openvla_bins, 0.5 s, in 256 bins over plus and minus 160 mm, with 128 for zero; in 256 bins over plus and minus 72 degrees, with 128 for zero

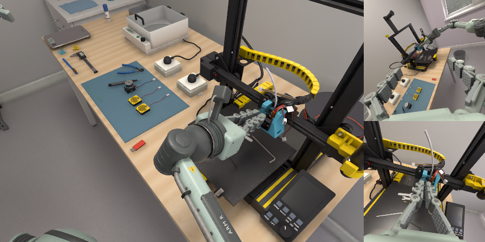R 165 -7 508, 72 -23 65, 65 53 -54, 5. L -394 -174 470, 94 34 -2, -31 85 -42, 116. Camera 599, -4 -67 -74

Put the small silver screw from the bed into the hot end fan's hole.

130 127 129 128 128 128 0 128 128 128 128 128 128 255
